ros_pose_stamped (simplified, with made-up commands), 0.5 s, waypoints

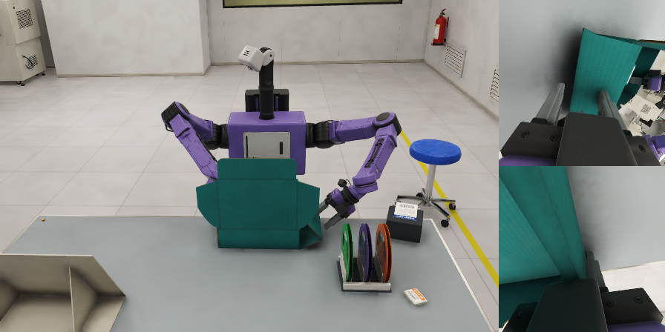R 453 -159 822, -30 1 -95, -2 -100 0, 18. L 513 199 865, -2 -70 -71, -2 -71 70, 58. Base. Camera 1929 35 1744, -90 -6 -42, -5 100 -3
right_pose: {position: {x: 0.4534, y: -0.1586, z: 0.8222}, orientation: {x: -0.989, y: 0.012, z: 0.151, w: 0.003}}
right_gripper: {position: 0.0175}
left_pose: {position: {x: 0.5126, y: 0.1985, z: 0.8655}, orientation: {x: 0.926, y: -0.011, z: -0.005, w: 0.378}}
left_gripper: {position: 0.0576}
base: {forward: 0.0000, left: 0.0000, turn_left: 0.000}

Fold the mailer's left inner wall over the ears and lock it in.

right_pose: {position: {x: 0.4517, y: -0.1590, z: 0.8161}, orientation: {x: -0.986, y: 0.012, z: 0.165, w: 0.002}}
right_gripper: {position: 0.0173}
left_pose: {position: {x: 0.5122, y: 0.1312, z: 0.8986}, orientation: {x: 0.894, y: -0.010, z: -0.005, w: 0.449}}
left_gripper: {position: 0.0616}
